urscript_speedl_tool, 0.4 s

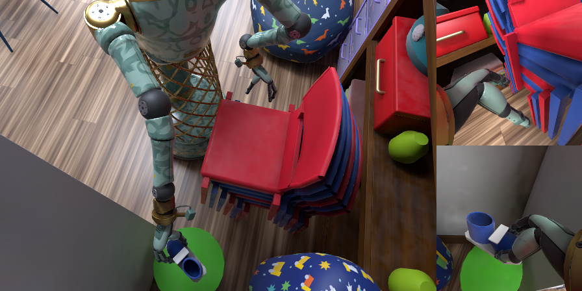R -117 820 33, 44 84 -32, -65 5 -76, 41, tips 13 13 105, 18 65 105, 4 69 106. L 154 898 596, -18 87 -46, -93 0 36, 81, tips 13 7 104, 18 -86 105, 3 -86 105. Camera 1307, 0 92 40, 100 0 0

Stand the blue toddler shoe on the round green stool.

speedl(in_tool([-0.050, 0.004, 0.076, 0.00, 0.00, 0.00]), a=5) # right
rq_move(175) # right
set_thumb([0.000, 0.000, 0.000]) # right
set_index([0.000, 0.000, 0.000]) # right
set_middle([0.000, 0.000, 0.000]) # right
speedl(in_tool([-0.044, -0.001, 0.079, 0.00, 0.00, 0.00]), a=5) # left
rq_move(1) # left
set_thumb([0.000, 0.000, 0.000]) # left
set_index([0.000, 0.000, 0.000]) # left
set_middle([0.000, 0.000, 0.000]) # left
